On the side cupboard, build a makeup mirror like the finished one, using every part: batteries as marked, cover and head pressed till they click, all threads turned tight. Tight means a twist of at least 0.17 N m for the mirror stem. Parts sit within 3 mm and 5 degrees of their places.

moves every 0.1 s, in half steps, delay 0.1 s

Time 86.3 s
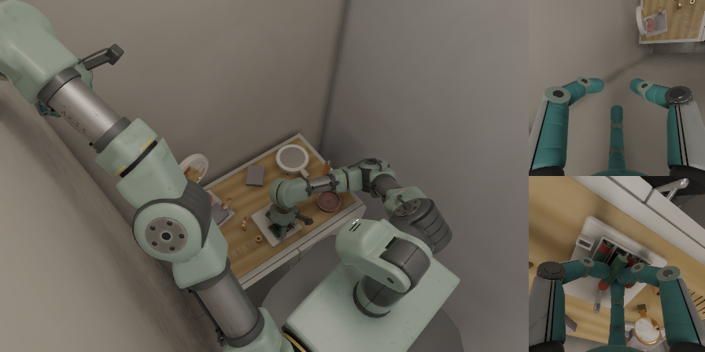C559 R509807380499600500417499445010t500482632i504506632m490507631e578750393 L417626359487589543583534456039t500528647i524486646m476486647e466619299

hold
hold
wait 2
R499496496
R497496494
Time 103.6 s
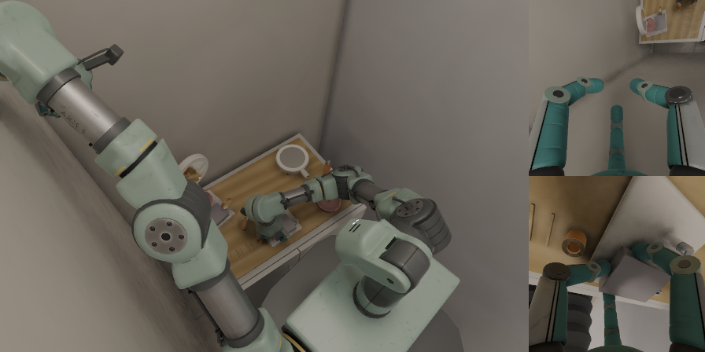C559 R501810375516598509582482554046t500482641i537508644m464507644e559751389 L417626359487589543583534456039t500528647i524486646m476486647e466619299

R504496499489500517500t500489503i483503498m516504498
R506498500489500520500t500486503i491506500m509507500
R506500500486500520500t500488503i492506500m507507500
R506498500487500521500t500490502i494507500m505507500
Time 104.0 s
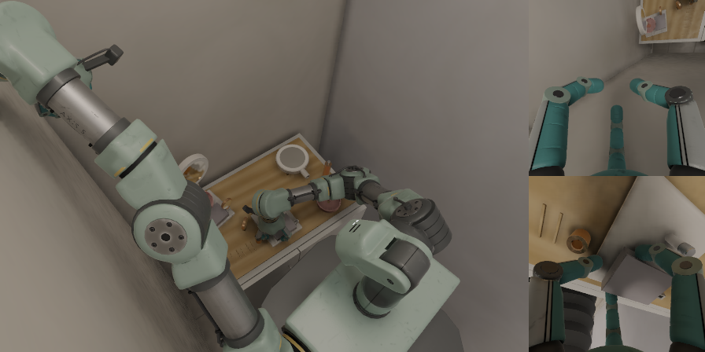C559 R501809374506600503583493555058t500469644i538512645m462512645e565753389 L417626359487589543583534456039t500528647i524486646m476486647e466619299

R507498501487500518500t500497501i492505500m507505500
R508498503489500517500t500498500i494505500m506504500
R508498503490500516500t500501500i492503500m508503500
R507498501491500514500m507500499
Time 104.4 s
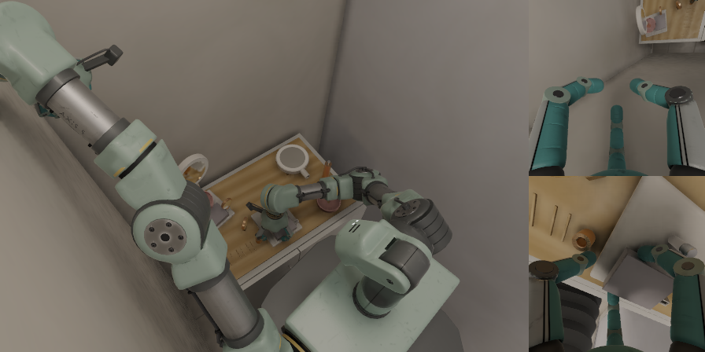C559 R501809374496600496583506556064t500462646i538515646m462515646e572754388 L417626359487589543583534456039t500528647i524486646m476486647e466619299

R506498503494500511500t500500501i493503500m505501500
Rt500495501i498506501m501503501
R504498501t500492501i502505501m498505501
Rt500494500
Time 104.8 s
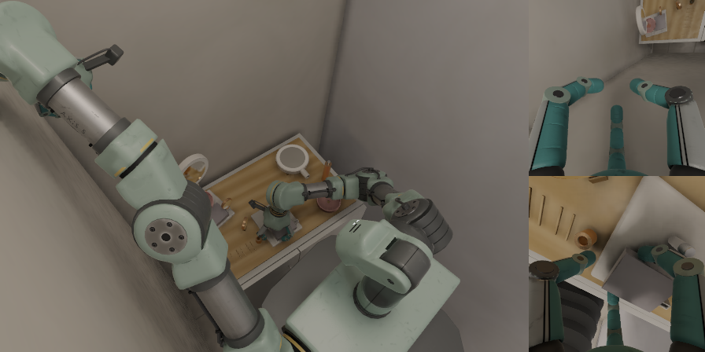C559 R501809375490599493582513555067t500460646i538516646m461516646e576755388 L417626359487589543583534456039t500528647i524486646m476486647e466619299

R506498500t500493500i506508500m495508500
R504496499t500497500i504508500m497507500
R504494499t500493500i508511500m493511499
R501494499i507511500m496506500
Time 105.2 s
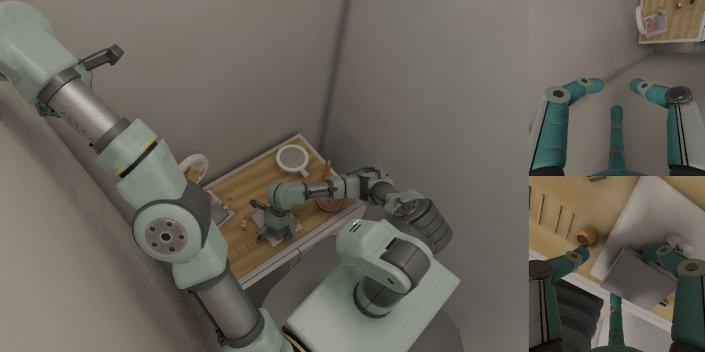C559 R502808375490599493582513555079t500453646i541522646m458523647e577755388 L417626359487589543583534456039t500528647i524486646m476486647e465619299

Ri507509500m498502500
R499494499m500499500
Ri504502500
Ri503500500
Ri502499500
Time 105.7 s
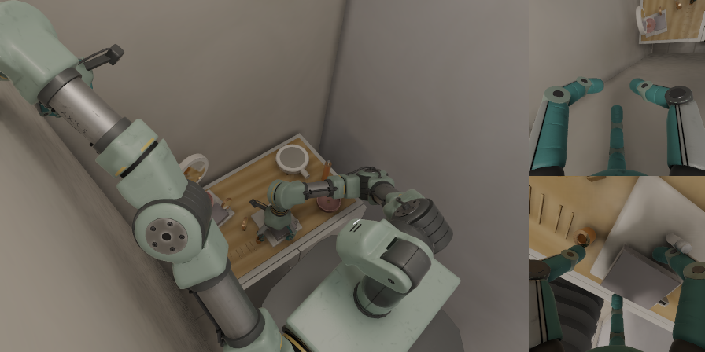C559 R502808375490599493583512555092t500448646i547532647m455527646e577754388 L417626359487589543583534456039t500528647i524486646m476486647e465619299

Ri501498500
R503496500501498499500t500501500i499494500m501499500
R510496504503498494500i498494500
R517498509506498492500t500503500m504497500
R523498514510498487500t500513499i487490499m516490498e494494506
R527498516511498486500t500500501i499499500m500500501
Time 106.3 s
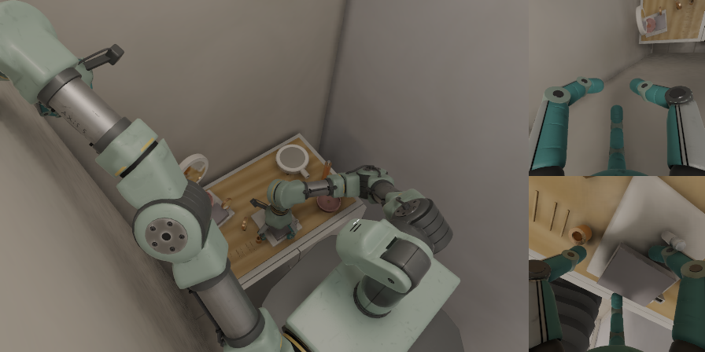C559 R503808376493600494583509556085t500450646i544526647m457525646e577754389 L417626359487589543583534456039t500528647i524486646m476486647e465619299

R525496514510498487500t500496500m496503500
R520496511507500490500i505504500m493506500
Rm496503500
Ri501500500m499501500
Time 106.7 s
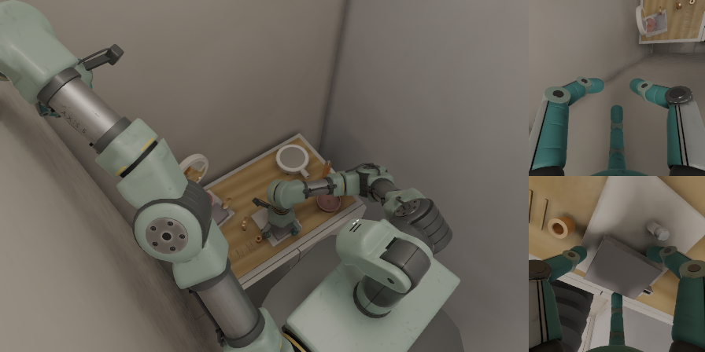C559 R507808379499600499583501556086t500449646i544525647m456525646e577752390 L417626359487589543583534456039t500528647i524486646m476486647e466619299

hold
Rt500505500i496497500m504497500
hold
Rt500505500i496498500m504497500
Rt500505500i496498500m504498500
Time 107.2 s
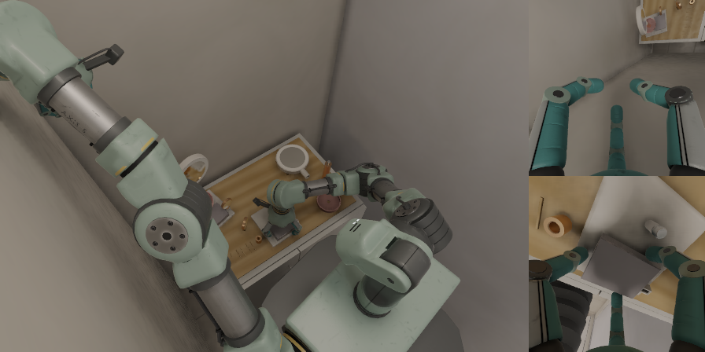C559 R508808379500600500583500556080t500452646i542524647m458524647e577752390 L417626359487589543583534456039t500528647i524486646m476486647e466619299

Rt500505500i496498500m504498500
Rt500505500i496498500m504498500
Rt500501500i499499500m501499500
Rt500517496i479488494m521488494
Rt500533488i460477481m540477481
R501498499t500543480i450472468m550472468
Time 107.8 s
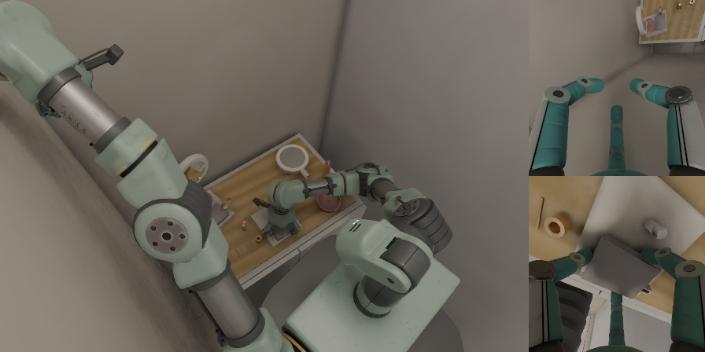C559 R507808379500600500583500556070t500458646i537521646m462521646e577752390 L417626359487589543583534456039t500528647i524486646m476486647e466619299

Rm549473469
Ri451473469
Rt500540482
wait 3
R503508500
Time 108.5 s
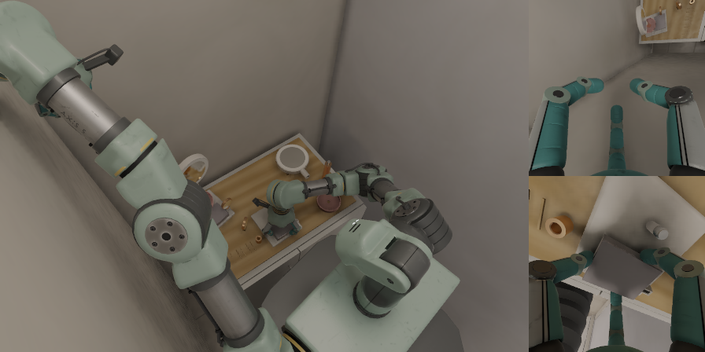C559 R507808379500600499583500556066t500460645i536520646m463520646e577752390 L417626359487589543583534456039t500528647i524486646m476486647e466619299

R504518499
R504526499
R507530501t500533485i450480469m550480470
R506524503t500521490i448486469m551486470
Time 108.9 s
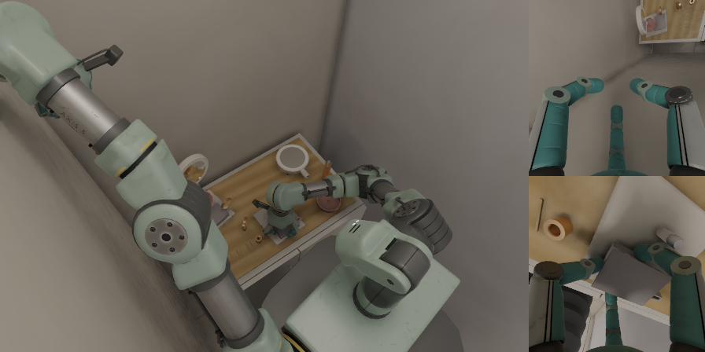C559 R507810378500600500583501556052t500474642i537510644m464511644e576753389 L417626359487589543583534456039t500528647i524486646m476486647e466619299

Rt500524488i452483472m547483473
hold
hold
hold
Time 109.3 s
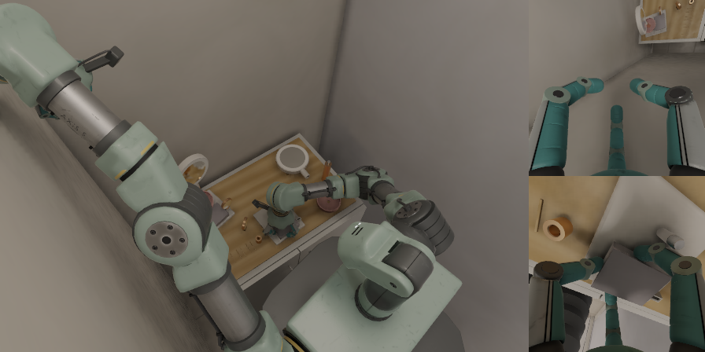C559 R507810378499600500582500557052t500474642i536510644m463510644e576753389 L417626358487589544583534456039t500528647i524486646m476486647e465620299

hold
R506508500
R503496497
R501494499
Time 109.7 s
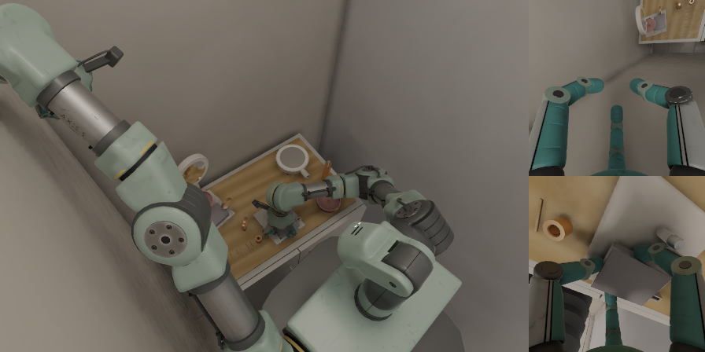C559 R507810378500600500582500557052t500474642i536510644m463510644e576753389 L417626358487589543583534456039t500528647i524486646m476486647e465620299

R501494499
hold
hold
hold
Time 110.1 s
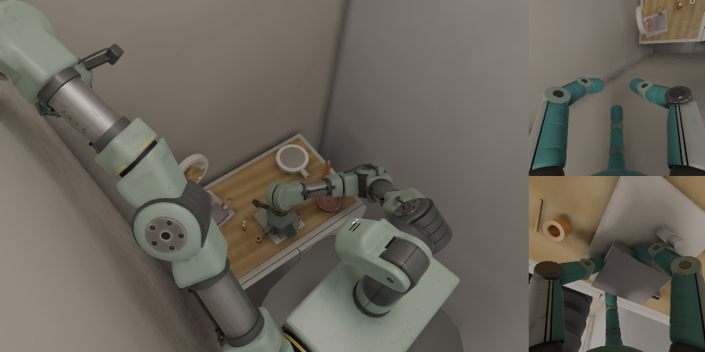C559 R507810378500600500583500556052t500474642i537510644m464510644e576753390 L417626359487589543583534456039t500528647i524486646m476486647e465619299

hold
hold
hold
R500492497
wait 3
R500490497
R500488497
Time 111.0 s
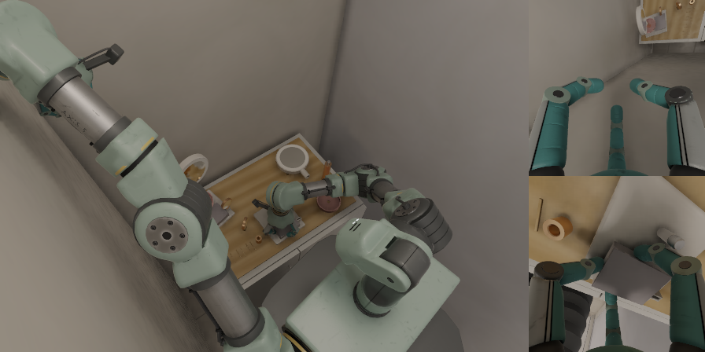C559 R507809378500600500583500556052t500474642i537510644m464511644e576753390 L417626359487589543583534456039t500528647i524486646m476486647e466619299

hold
hold
hold
hold
hold
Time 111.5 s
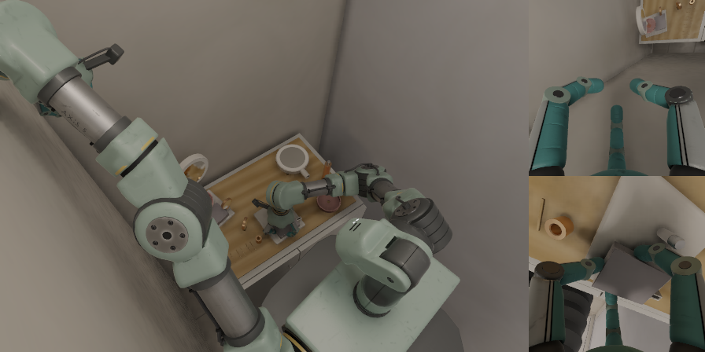C559 R507809378500600499583500556052t500475642i537511645m464511644e576752390 L417626359487589543583534456039t500528647i524486646m476486647e466619299

R500492497
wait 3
R500496497t500518492i456485477m543485478
R501500499t500511496i468489488m531489489
Rt500504499i488496498m511496498
Rt500500499i501500500m500501500
Rt500499499i501501500m499501500
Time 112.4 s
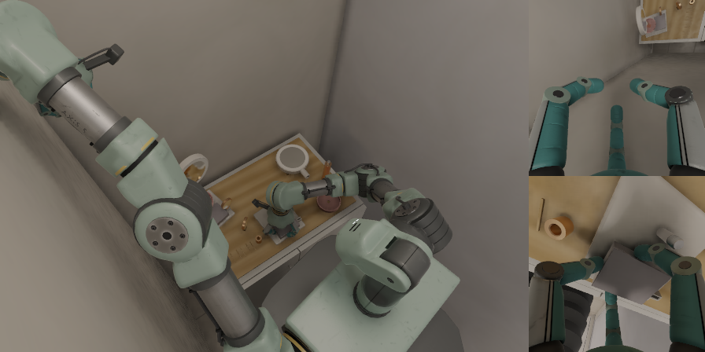C559 R507809378500600499583500556054t500473643i537511645m463511645e576753390 L417626359487589543583534456039t500528647i524486646m476486647e466619299

Rt500498499i502502499m499501499
Rt500497500i502502500m498502500
Rt500489503i503506501m497506501
Rt500488503i500508501m498509501
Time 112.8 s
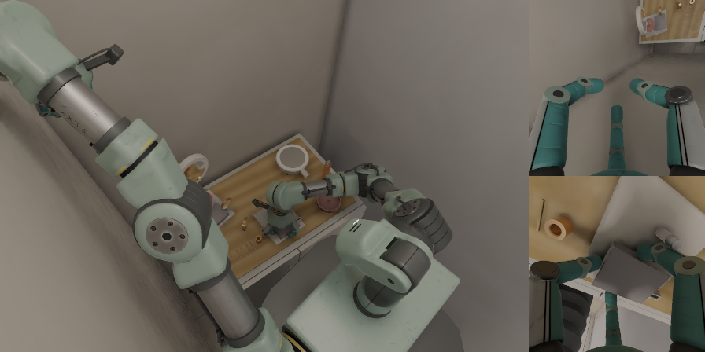C559 R507809378500600500583500556061t500469642i540513645m459513645e576753390 L417626359487589543583534456039t500528647i524486646m476486647e466619299

R500498497t500490503i498507501m501508501
Rt500495502m503504501
R500496497t500493501i502504500m500503500
R500494497t500492500i504504500m497503500
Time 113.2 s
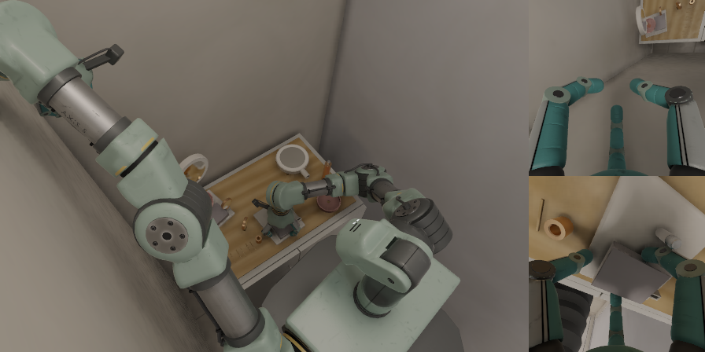C559 R507809378500600500583500556073t500457646i539521646m460521646e576753390 L417626359487589543583534456039t500528647i524486646m476486647e466619299

R500492497t500494500m496504500
Rm498502500
hold
hold
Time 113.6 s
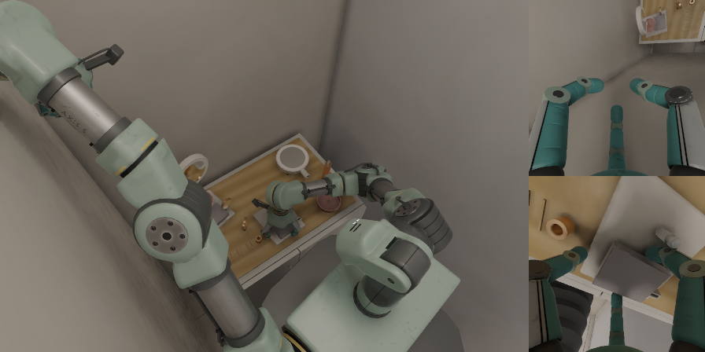C559 R507808378500600500583500556083t500450646i543524646m457525646e576752390 L417626359487589543583534456039t500528647i524486646m476486647e466619299

hold
hold
R501498499
R501500499
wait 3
R500482497501500501500
R499466496503500503500t500504500i496498500m504498500e494492508
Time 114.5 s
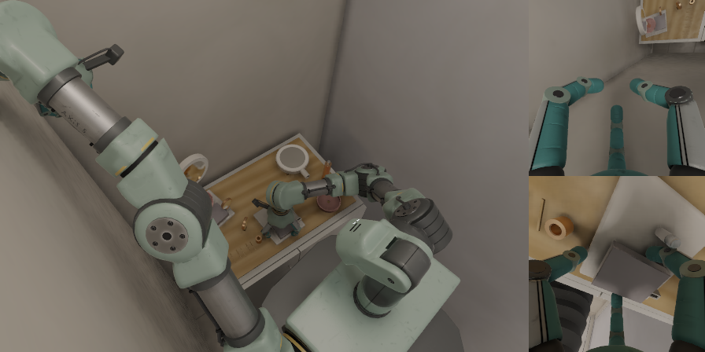C559 R507809378500600500583500556083t500450646i543524646m457525646e576752390 L417626359487589543583534456039t500528647i524486646m476486647e466619299

R493458493511500509500t500512500i489494500m511494500e496494507
R487460487520500514500t500512500e497502497
R479466482530502521500t500512500i490494500m510494500e496514487
R470472479535502527500t500512500i490494500m510494500e492522477
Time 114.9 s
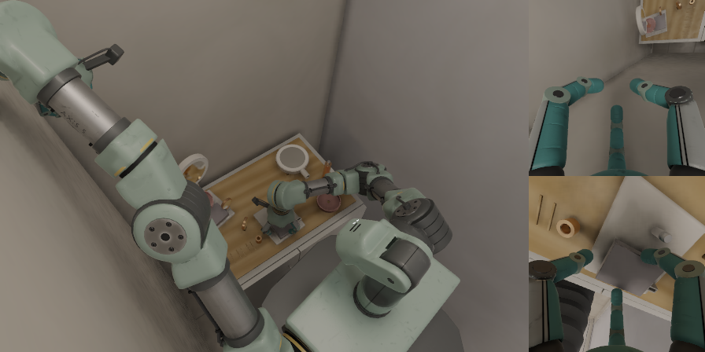C559 R506804378496600504583501556065t500460646i535520646m465520646e576752391 L417626359487589543583533456039t500528647i524486646m476486647e465620299

R459476473534504526500t500512500i490494500m510494500e478528472
R451480470527504521500t500501500i498499500m502499500e461528469
R445488470510504507500t500504499i493497498m507496498e442516476
R444496471492504494500t500501500i499500500m501500500e428504484
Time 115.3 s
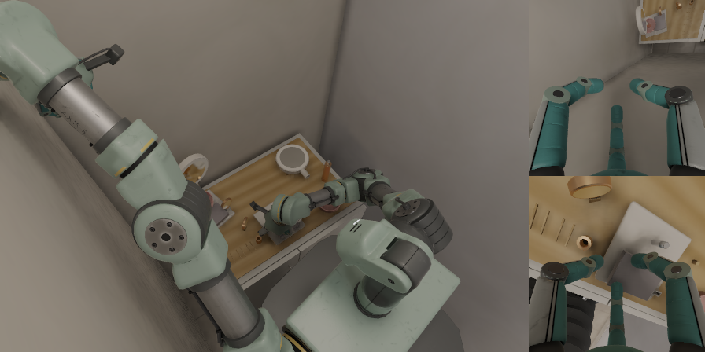C559 R500800375483596522583502555042t500472646i525514646m475514647e573755387 L417625359487589543583534456039t500528647i524486646m476486647e465620299

R446504477475504483500t500505499i495497499m505497499
R455512480466504477500t500506498i493496498m507496498
R466518486466504477500t500499500i500500501m500500501
R476520490472502480500t500502500i498499500m503499500
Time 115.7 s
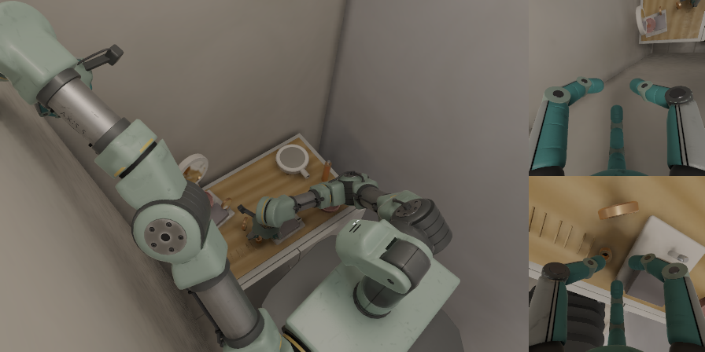C559 R491801371490598514585501553032t500476645i521512645m479512645e562755385 L417626359487589543583534456039t500528647i524486646m476486647e465619299

R486522491480500486500t500498502i502501502m498501502
R492522494489500491500t500501500i498499499m502498499
Rt500499501i502501501m498501501
R500508497
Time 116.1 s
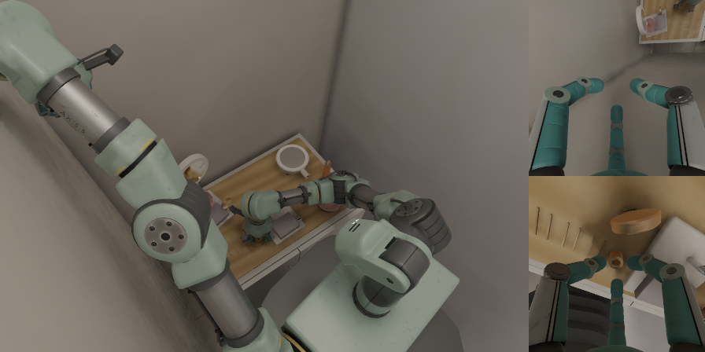C559 R488805369499600501585500552032t500476646i520512646m480512646e556754385 L417626359487589543583534456039t500528647i524486646m476486647e466619299

Ri502501501
hold
hold
R501508499
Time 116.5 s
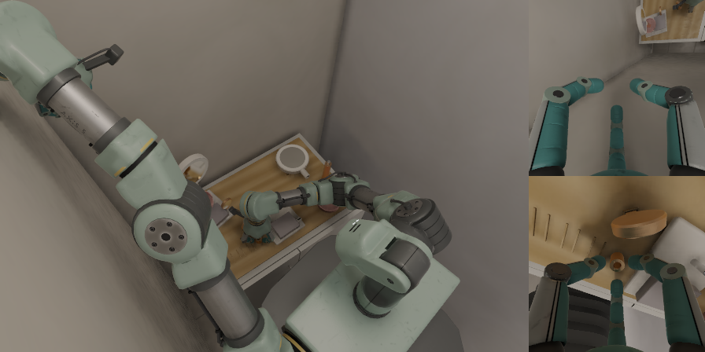C559 R488806369500600500585500552034t500475647i522512647m479512647e556755384 L417626359487589543583534456039t500528647i524486646m476486647e466619299

R503520497t500505500i496498500m504498500
R503530497499500499500m505497500
R503530497t500505500i495497500m505497500e503518480
R501520499t500505500i495497500m505497500
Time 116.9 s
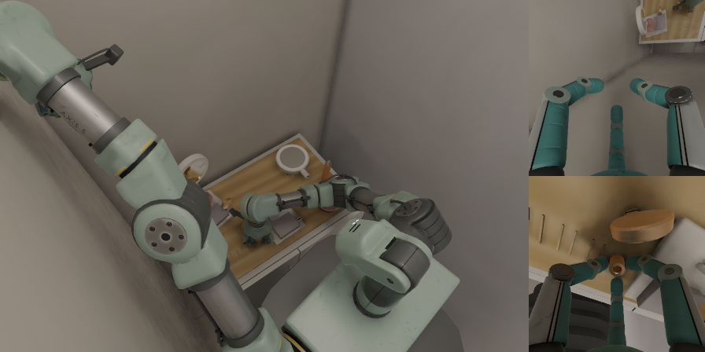C559 R488809369500600500585500552026t500479647i519511647m482510647e556756383 L417626359487589543583534456039t500528647i524486646m476486647e466619299

Rt500505500i495497500m505497500
Rt500505500i495497500m505497500
Rt500502499i497498498m503498498
Rt500505497i493496496m507496496
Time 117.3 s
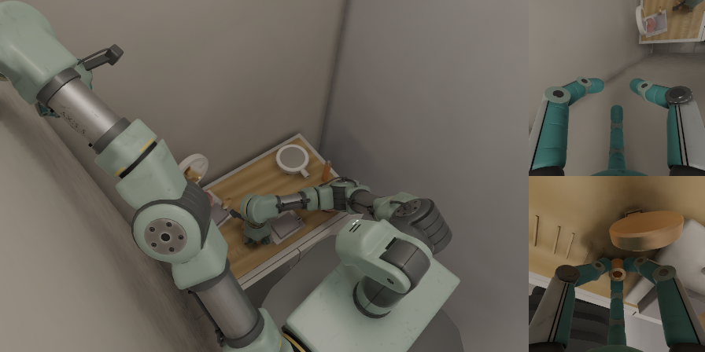C559 R488811369500600500585500552019t500483647i515509648m485509648e557757381 L417626359487589543583534456039t500528647i524486646m476486647e465619299

Rt500508496i489494494m511494494
Rt500509496i489493494m512494494
hold
R503492500503506503500
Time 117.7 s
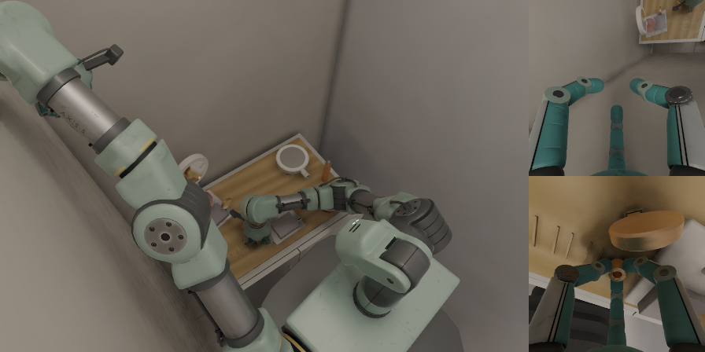C559 R488812369501600500585500552017t500484646i514508646m486508647e557758381 L417626359487589543583534456039t500528647i524486646m476486647e465619299

R506480503508512506500i489494494
R513470513515528513500m511493494
R518464524525548523500
R525462534530570533500e555516496
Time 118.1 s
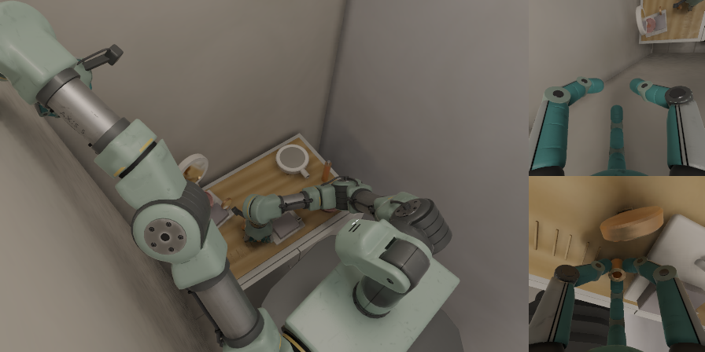C559 R489809371497600505590501544017t500484646i514508646m486508647e558757382 L417626359487589543583534456039t500528647i524486646m476486647e465619299

R529462544528584537500e564522488
R534460551518594538500e561522485
R534460557507600535500
R534462560491604528500
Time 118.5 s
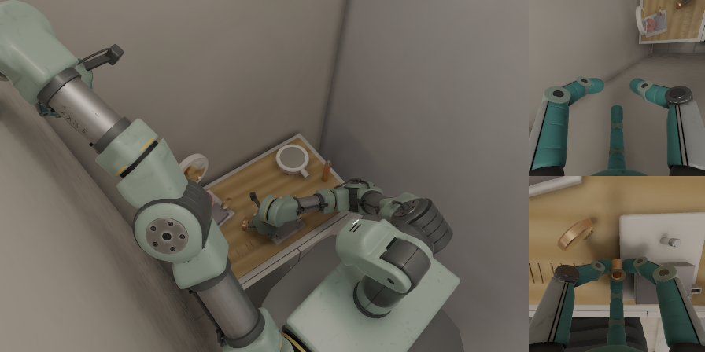C559 R493803378484596523599517501017t500484646i514509646m486508647e568760381 L417625359487589543583534456039t500528647i524486646m476486647e466619299

R531464562474604517500
R529468561463600505500
R527472558456596493500
R524478550458582486500
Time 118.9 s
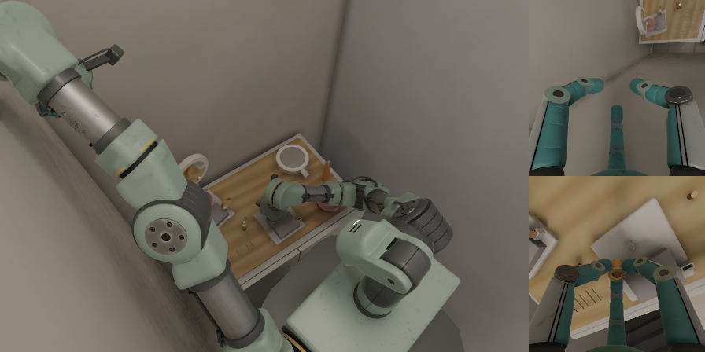C559 R498798389488597519581521445017t500484646i514509646m486508647e573760382 L417626359487589543583534456039t500528647i524486646m476486647e465619299

R518486538462564484500
R513492524473542487500e481474524
R506496511486524491500i491493495m512495494
hold
